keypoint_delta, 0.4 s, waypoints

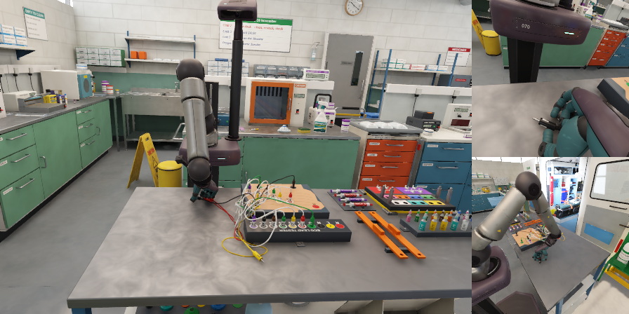R -126 504 1027, -32 92 22, 50 -3 86, 11, tips 18 28 106, 17 66 108, 6 43 74, -10 40 66, -21 39 60. Base. Camera 506, 1 30 95, 100 -5 0

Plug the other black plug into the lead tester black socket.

R502507499502500505497500497t500500500i500500500m500500500l500500500 B500500500
